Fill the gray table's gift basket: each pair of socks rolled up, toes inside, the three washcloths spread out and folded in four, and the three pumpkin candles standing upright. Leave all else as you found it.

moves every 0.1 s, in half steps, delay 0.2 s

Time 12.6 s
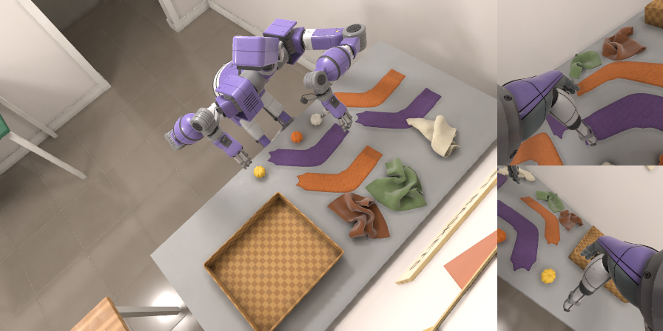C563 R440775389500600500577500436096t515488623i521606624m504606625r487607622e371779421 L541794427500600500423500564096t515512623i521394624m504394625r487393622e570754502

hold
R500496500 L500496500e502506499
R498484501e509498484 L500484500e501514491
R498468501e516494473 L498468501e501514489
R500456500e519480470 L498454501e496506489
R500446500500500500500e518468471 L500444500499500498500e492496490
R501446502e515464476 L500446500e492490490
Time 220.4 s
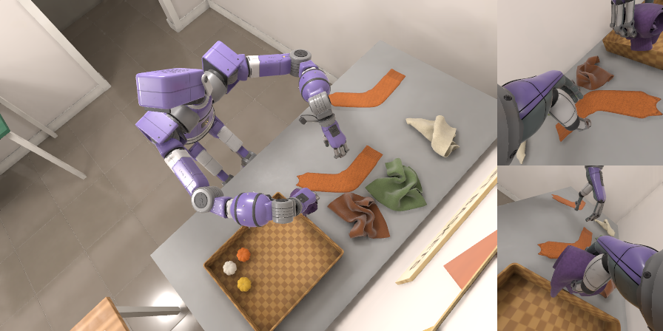C563 R501791338500600500574500568032t515524624i521570625m504570625r487571622e416757337 L535791392500600500449500586047t515484624i521422625m504422625r487422622e511761485

hold
hold
B500498499
B499496498
B499494498
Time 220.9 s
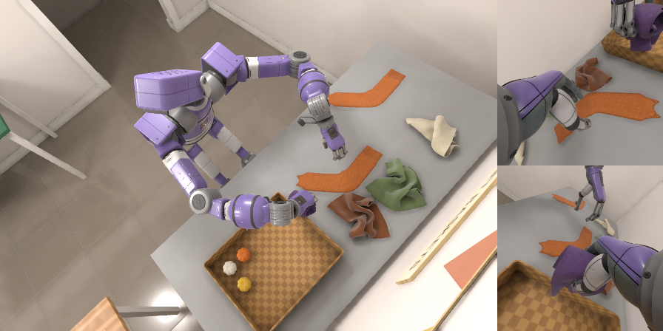C563 R500791336500600500574500567032t515524624i521570625m504570625r487571622e415757336 L534791391500600500449500586047t515484624i521422625m504422625r487422622e510761484

B499492497
B500491496
B500491496
B499490496
B499489496
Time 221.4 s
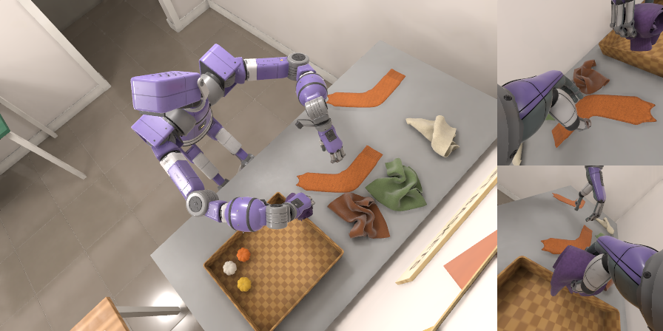C563 R496791333500600500574500567032t515524624i521570625m504570625r487571622e411757334 L531791387500600500450500586047t515484624i521422625m504422625r487422622e508761481

B499489495
B499490495
B499490496
B500491496
B500492496
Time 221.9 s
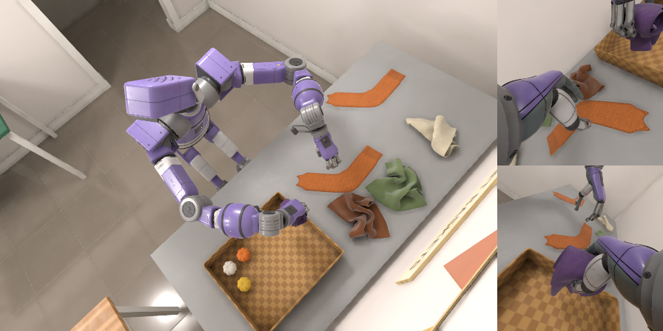C563 R490791327500600500576500565032t515524624i521570625m504570625r487571622e406757330 L526791381500600500451500587047t515484624i521422625m504422625r487422622e505761475

B500493497
B499494498
B499496498
hold
B500499500
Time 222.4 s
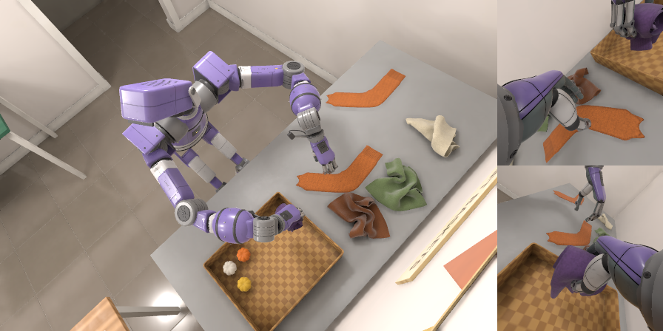C563 R486791323500600500576500565032t515524624i521570625m504570625r487571622e401757326 L522791376500600500452500588047t515484624i521422625m504422625r487422622e502761470

B500498500
B500496498
B500494497
B500492497
B499491496
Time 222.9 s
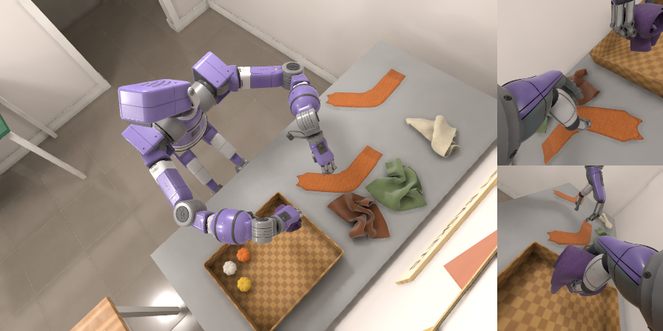C563 R485791322500600500577500564032t515524624i521570625m504570625r487571622e400757326 L521791375500600500453500588047t515484624i521422625m504422625r487422622e501761469

B499490496
B499490496
B499490496
B499491495
B500492496
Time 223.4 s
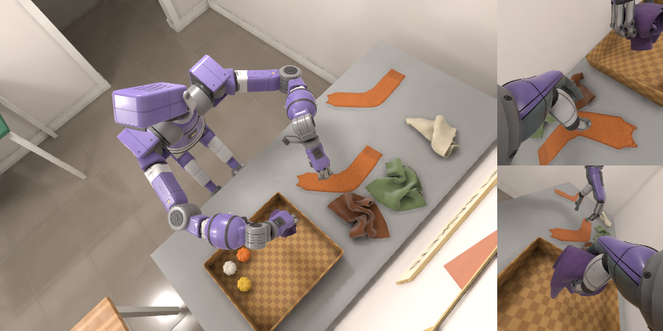C563 R480791318500600500577500563032t515524624i521570625m504570625r487571622e395757322 L517791370500600500454500589047t515484624i521422625m504422625r487422622e498761464

B500493497
B500495498
hold
hold
hold
